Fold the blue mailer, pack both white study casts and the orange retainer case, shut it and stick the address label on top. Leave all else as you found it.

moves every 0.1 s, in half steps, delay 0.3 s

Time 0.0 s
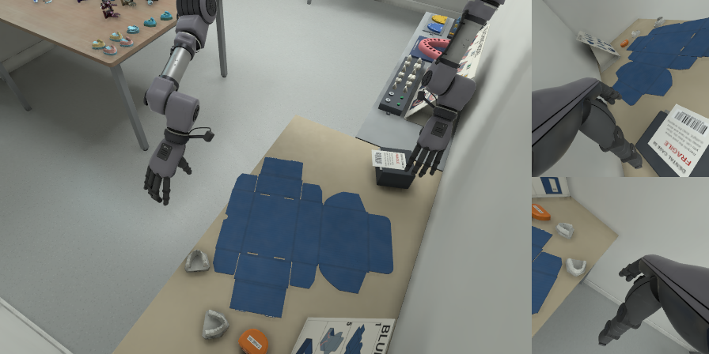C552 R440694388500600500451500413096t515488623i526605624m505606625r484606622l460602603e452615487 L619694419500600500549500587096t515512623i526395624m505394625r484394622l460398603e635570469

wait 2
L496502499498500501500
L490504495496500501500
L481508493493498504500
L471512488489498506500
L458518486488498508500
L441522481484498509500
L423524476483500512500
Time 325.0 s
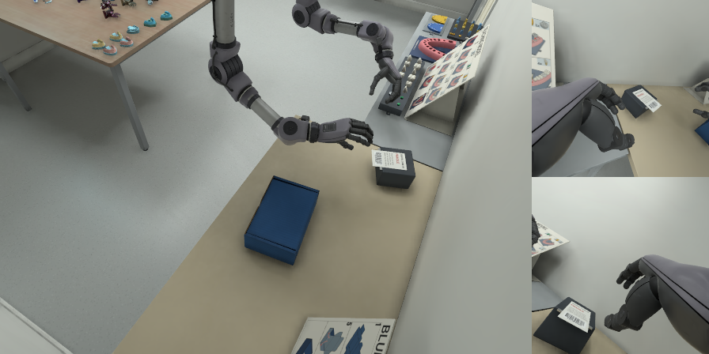C552 R577690434581557490557418493061t515509625i524585626m505585625r486585622l464585609e469666490 L609695495452562437417492555047t515484625i523422625m505422625r486422621l465422609e543665586

hold
hold
hold
hold
hold
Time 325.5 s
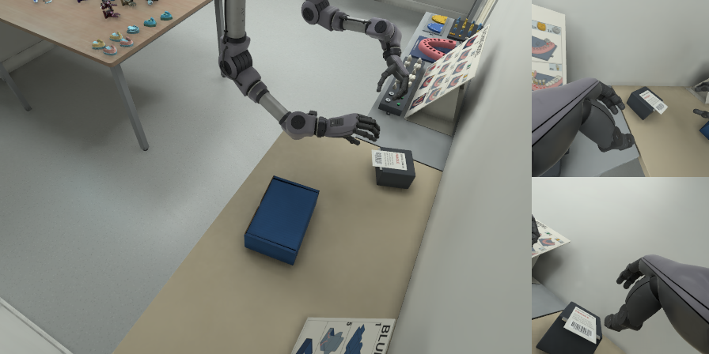C552 R583690438581557489557418492061t515509625i524585626m505585625r486585622l464585609e476666498 L615695499451562438418492556047t515484625i523422625m505422625r486422621l465422609e553665592

hold
hold
R503512501i500498500m500498500r500498500l500498500
R507522502t500503500i500496500m500496500r500496500l501496500
R509528503i500496500m500495500r500495500l501496500
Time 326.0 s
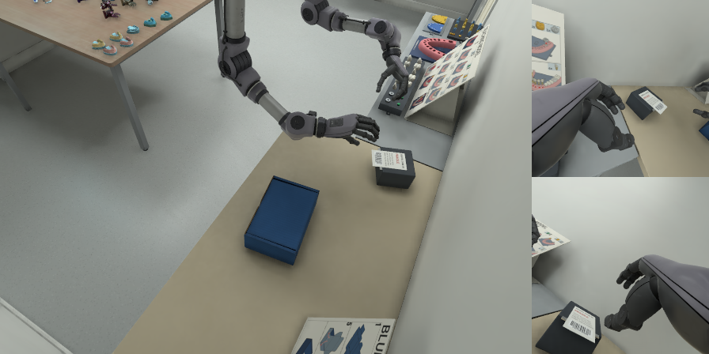C552 R582690437581558489557418492061t515509625i524585626m505585625r486585622l464585609e476666497 L615695499451562438418492556047t515484625i523422625m505422625r486422621l465422609e552665592

R508528504t500504500i500495500m500495500r500495500l501496500
R508530504i500495500m500496500r500495500l501496500
R508528504t500504500i500495500m500495500r500495500l501496500
R509528503i500495500m500496500r500496500l501496500
R509528503t500505500i500495500m500495500r500495500l501496500
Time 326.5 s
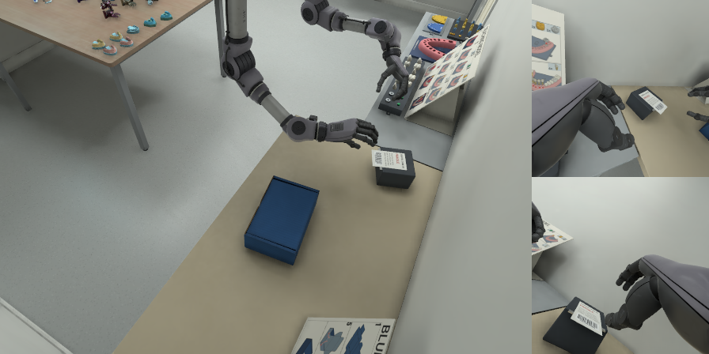C552 R584696438581557489557418492053t515512625i523580626m505579625r486579622l465580610e479667497 L615695499451562438418492556047t515484625i523422625m505422625r486422621l465422609e552665592

R509530501t500505500i500495500m500496500l501496500
R509532501t500505500i500495500m500495500r500495500l501496500
R509536503t500505500i500496500m500496500r500496500l501496500
R514542504t500506500i500496500m500495500r500495500l501495500
R527552500t500506500i500497500
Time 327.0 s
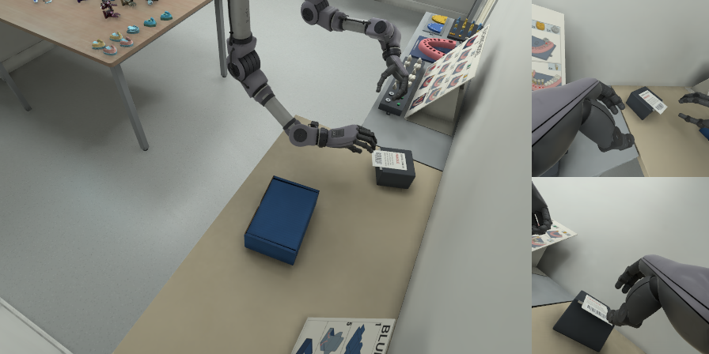C552 R586704439581557489557418492039t515518625i523572626m505572625r487573622l466573609e483667497 L615695499451562438418492556047t515484625i523422625m505422625r486422621l465422609e552665592

R542556493t500506500i500497500m500497500r500497500l501497500
R548538493t500504499i500497500m500499500
R546516494t500510497i499494498m500497499r501493500l501493500
R528504497t500503500i500497500m500497500r500497500l501497500
Rt500503500i500495500m500495500r501494500l501495500
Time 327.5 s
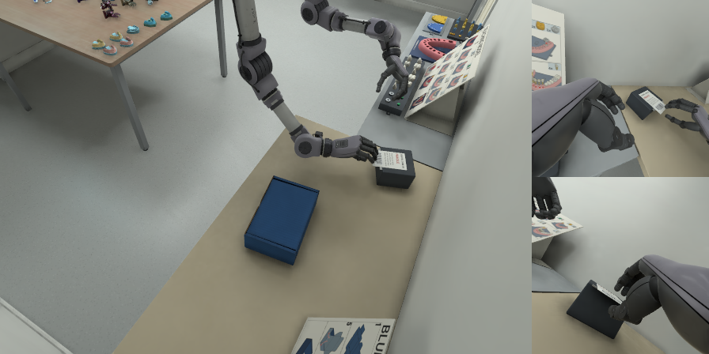C552 R593716438581557489556418492026t515526625i522567626m505566625r487567622l468568610e493666492 L615695499451562438418492556047t515484625i523422625m505422625r486422621l465422609e552665592

Rt500501501i500498501r501494500l501494500
Rt500503500i500495500m500495500
Rt500504500i500495500m500495500r501494499l501494500
Rt500504500i499495500m500495500r501494499l501494500
Rt500504500m500495500r501494500l501495500
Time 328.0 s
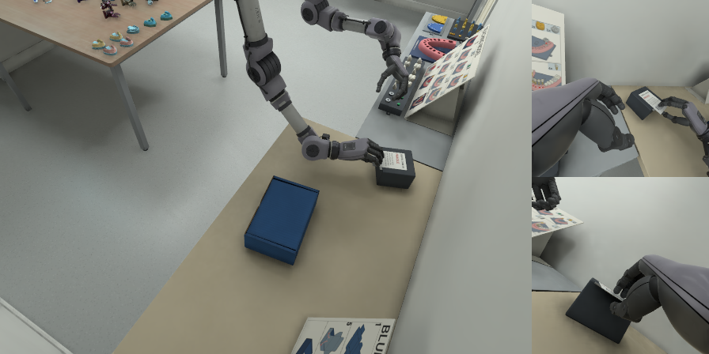C552 R598717438581557489557418492014t515532624i522561625m505561625r488559622l469560610e500665488 L615695499451562438418492556047t515484625i523422625m505422625r486422621l465422609e552665592

Rt500504500i500500499m500500499r500499500
Rt500504500m500501499r500501500
Rt500504499i500496499m500497499r500497499l500498500
Rt500505498i499493499r500497499
Rt500506497m500495499
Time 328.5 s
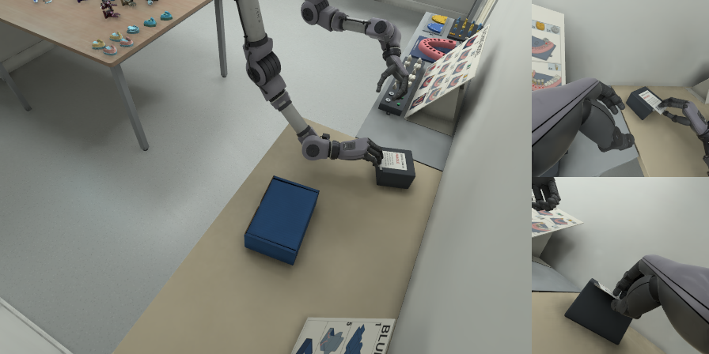C552 R598717438581557489557418492006t515536624i521557625m505557625r489554622l471553610e500665489 L615695499451562438418492556047t515484625i523422625m505422625r486422621l465422609e552665592

Rt501507497i499494498r500496498
Rt501508497m500496498
R500502500t501508497i499493497 L497500499499502498500t500498500i500501500m500501500r500501500l500501500
R502482499t501509497m500495498 L495500491495510491500t500495499i500502500
R506462498t501509497i499492497 L493500483490522482500t500498500i500501500
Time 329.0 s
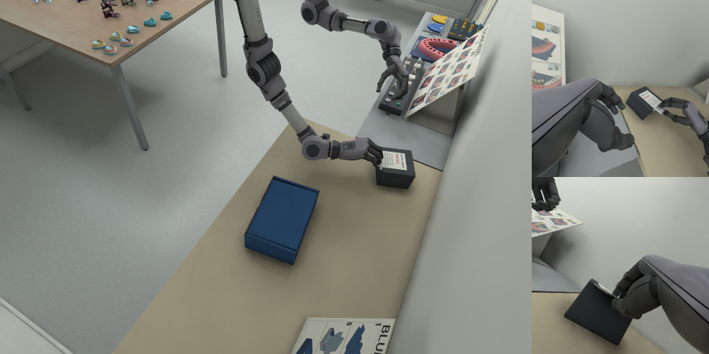C552 R598716438581557489556418492002t515539623i521555626m505556625r489553622l471551610e500665489 L615695499451562438418492556047t515484625i523422625m505422625r486422621l465422609e552665592

R512448498t501510497 L491498480488528476500t500498500i500501500r500502500l500502500
R516444499i499493497r500499500 L491498480488528475500t500493499i500504500m500502500r500503500l501503500
R520444498t501510496i499492497m500497499 L489500478488528475500t500499500i500502500m500503500
R520446498t501511496i499491497m500496499 L489500478488528475500t500497500i500502500m500501500r500503500l501503500
R514446498t501513495m500496498 L489498478488528476500t501492499i500505500m500503500
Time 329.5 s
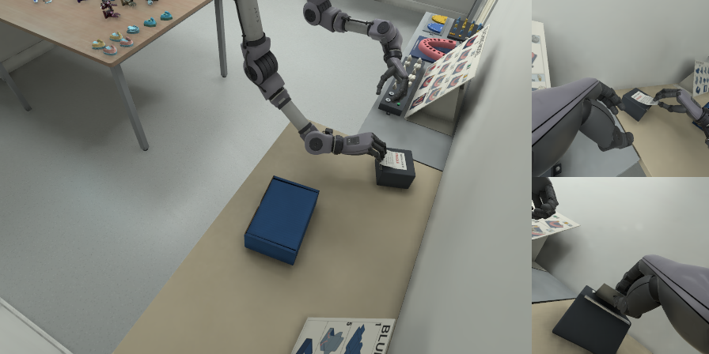C552 R600709438581558489557418492000t515542622i521553625m505554624r489550620l471551610e498665491 L613695496450564442427506568043t515481624i523424625m505423625r487423621l466423609e555666591

R501444502499500498500t502514495i499490496m500495498r500499500l500499500 L489500480488528476500t500499500i500502500r500502500l500502500
R474442517498496492500t502515494i499489495 L489500480486528477500t500499500m500501500r500502500
R448444536498492486500 L489500480486528477500t500496499i500503499m500502499r500503500l500502500
R432468556499486477500m500494497r500499500 L489498478488528476500t500501500i500501500m500502500
R429490567499482471500l500499500 L489500478488528475500t500499500i500502500m500501500r500503500l501503500
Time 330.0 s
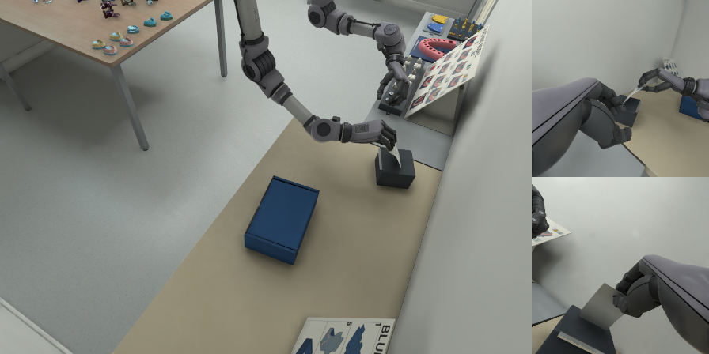C552 R603696437581558489557418492000t515542623i521552625m505554625r489550621l471551610e496666494 L611695491451569446447526581031t516474624i523429625m505426625r487427621l466427609e559666587

R452504547499488477500 L489498478488528475500t500494499i500504500m500502500
L489500480488528476500t500500501i500502500m500502500r500502500l501502500
R501500502499498498500 L491498478488528476500t500502500i500499500m500500501
R502500499 L491498478488528476500t500498500i500502500m500501500r500502500l500502500
L488500481488528476500t500501500i500501500m500501500r500501500
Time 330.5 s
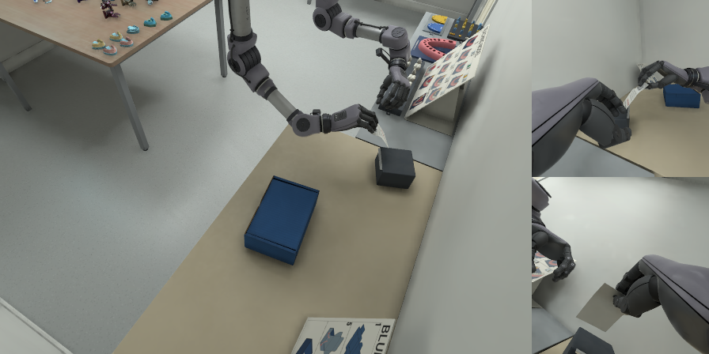C552 R589688450590542496542409498000t515542623i521552625m505553625r489549621l471549610e484666503 L608695485454574451479545587025t515471623i522432625m505429625r487431621l467430609e564666582

L489498478486528477500t500498500i500503500m500505500r500503500l501503500
L489498478488528476500
L489500478488528476500t500498500i500502500m500505500r500503500l501503500
L489500480488528475500t500499500i500501500m500500499
L489500480488528476500t500493498i500504499m500501499r500502500l500502500
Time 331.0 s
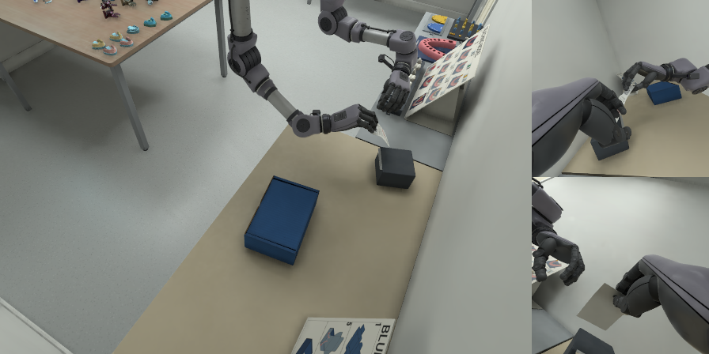C552 R589688450590542497542409499000t515542623i521552625m505553625r489549621l471549610e484666503 L605695480458577453508555583024t515472624i522434625m505431625r487433621l468432609e568666573

L489498480488526476500t500500501i500502500m500503500
L490498482489524480500t499500500i500501500m500500501
L492500488493516485500t500494499i500503500m500501500
L496500495498508492500t500500501i500500501m500501500
Lt501496499i500501499
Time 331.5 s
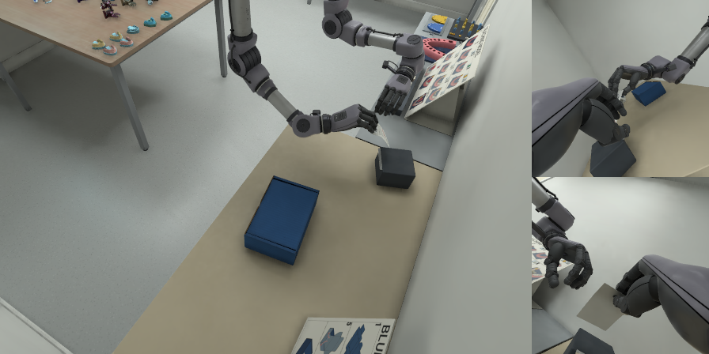C552 R589688450590542497542409499000t515542623i521552625m505553625r489549621l471549610e484666503 L602695475464581454542558569017t515468624i522437625m505436625r488437621l468436609e571664564

L500500500t500504501i500499500m500501500
Li500499500m500501500
hold
B500499499
B501493494
B504482485
B506468473
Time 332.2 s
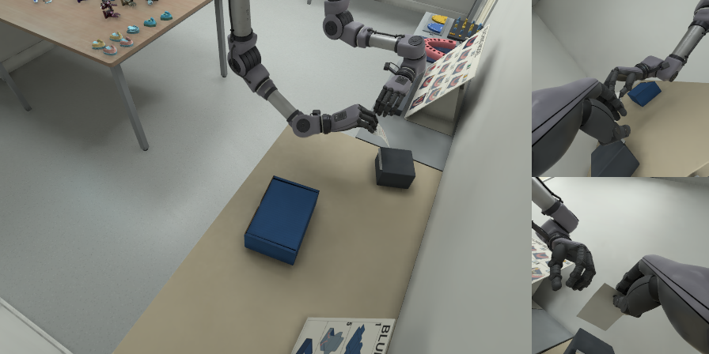C552 R589688450590542497542409499000t515542623i521552625m505553625r489549621l471549610e484666503 L602695473466582454549557566016t515469624i522437625m505437625r488437621l468436609e571664561

B508455463
B509444454
B511437448
B511435445
B511434445
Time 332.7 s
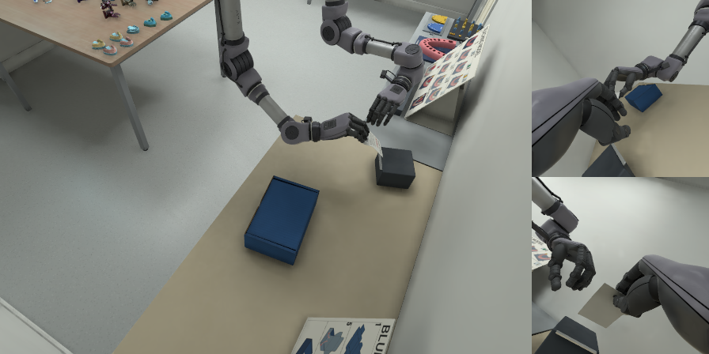C552 R577688436590542491542409496000t515542623i521552625m505553625r489549621l471549610e475666495 L591695458463582457553557562017t515469624i522437625m505438625r488437621l468436609e566664547

B510439449
B509444453
Rt503514494r500499500 B508452459
B506463468
B504477480
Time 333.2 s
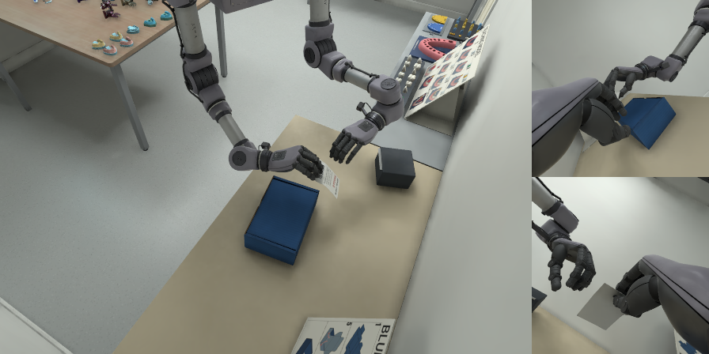C552 R536688398587542474541409488000t515542623i521552625m505553625r489549621l471549610e448666475 L555695417455582464564557551017t515469624i522437625m505438625r488437621l468436609e547664510

B502489491
hold
hold
hold
hold
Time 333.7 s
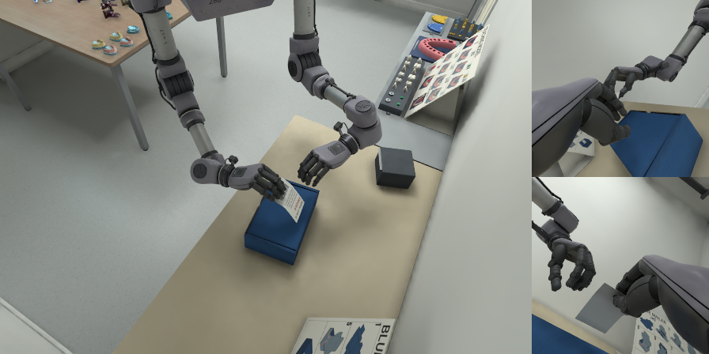C552 R512688382584543466539409484000t515542623i521552625m505553625r489548621l471549610e432666468 L532695400452582469569557545017t515469624i522437625m505438625r488437621l468436609e534664492

hold
hold
R501524504 L488508476
R502546506 L477514455
R501550504 L470516440
